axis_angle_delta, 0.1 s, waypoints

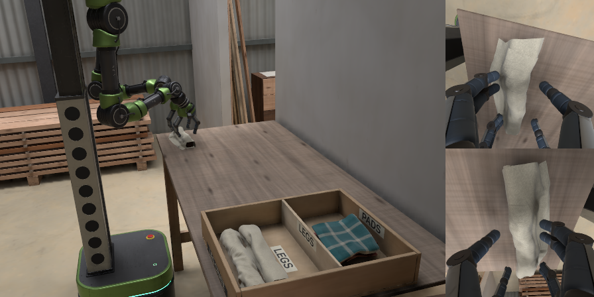R 386 -6 54, -4 10 -99, -99 -11 3, 65, tips 0 -42 146, 12 40 147, -12 41 147. L 370 103 54, -2 -11 -99, 99 11 -3, 66, tips 0 42 146, 12 -41 147, -12 -41 147. Base. Camera 101 -1943 685, 22 91 -35, 97 -25 -4

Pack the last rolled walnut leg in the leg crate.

right position: 0.0 -0.1 -0.4; rotation: 0.03 0.05 -1.00 0.3; gripper: 6.6; thumb: 0.0 0.0 0.0; index: 0.0 0.0 0.0; middle: 0.0 -0.1 0.0
left position: 0.0 0.0 -0.3; gripper: 6.6; thumb: 0.0 0.0 0.0; index: 0.0 0.0 0.0; middle: 0.0 0.0 0.0
